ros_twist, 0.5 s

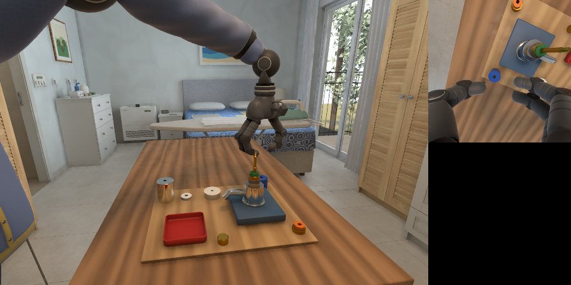R 881 188 966, 1 0 -100, -92 -40 -1, 48, tips 0 -36 158, 15 35 160, -15 35 160. Base. Camera 699 -468 1197, 5 96 -28, 100 -5 -1

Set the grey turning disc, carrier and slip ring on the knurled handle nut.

twist: {linear: {x: -0.062, y: -0.139, z: 0.097}, angular: {x: -0.01, y: -0.01, z: 0.64}}
gripper: {position: 0.049}
thumb: {thumb_x: 0.000, thumb_y: 0.000, thumb_z: 0.000}
index: {index_x: 0.000, index_y: 0.000, index_z: 0.000}
middle: {middle_x: 0.000, middle_y: 0.000, middle_z: 0.000}
cmd_vel: {linear: {x: 0.000, y: 0.000}, angular: {z: 0.000}}
